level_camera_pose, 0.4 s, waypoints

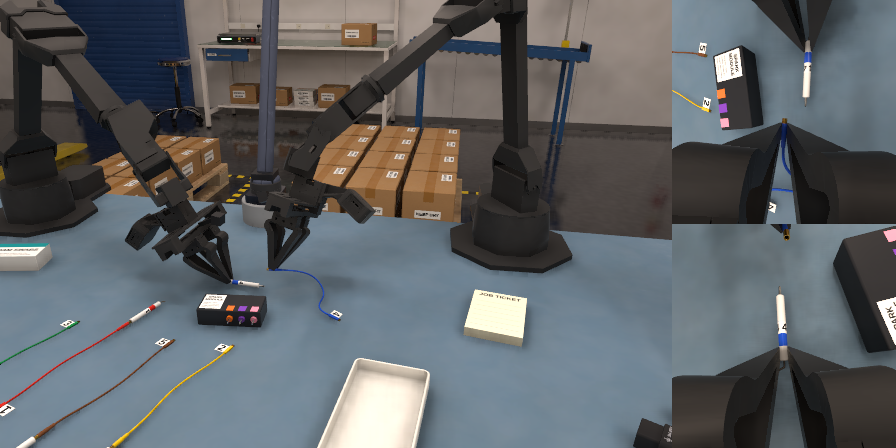R -178 407 739, 48 87 -11, -27 2 -96, 6. L -91 369 711, -33 90 -29, 26 38 89, 4. Camera 1224, 0 40 92, 100 0 0
R456602435548587489473502404006 L477592428467590471526538589004

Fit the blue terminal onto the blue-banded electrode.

R455596433554584506471525408001 L477592428468590471525538589000
